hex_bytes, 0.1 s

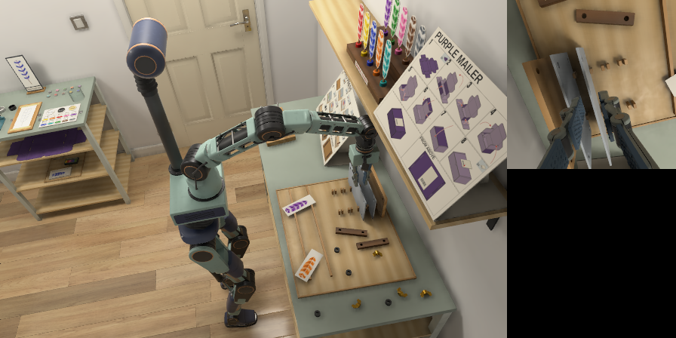R 278 1222 1013, 0 100 0, -99 0 -12, 24. Base. Camera 1399, -9 73 67, 99 12 0

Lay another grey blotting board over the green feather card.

7F87F38BF800800800D2A800800800
